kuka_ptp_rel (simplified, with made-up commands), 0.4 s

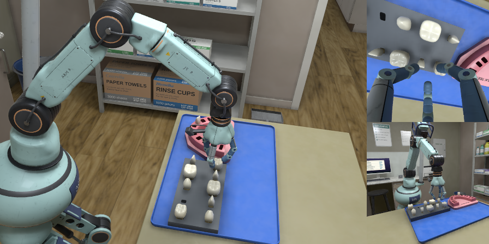R joints 11 26 91 4 53 -72, 504 -96 106, 1 2 -100, 52 85 2, 39, tips 0 -28 147, 24 14 146, -24 14 146. Torso joints 228. Base. Camera 246 -971 905, 13 80 -59, 99 -13 5

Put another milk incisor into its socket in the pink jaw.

PTP_REL {A1 1.17, A2 1.49, A3 0.00, A4 -0.59, A5 -1.76, A6 -1.08}
GRIP(39.7)
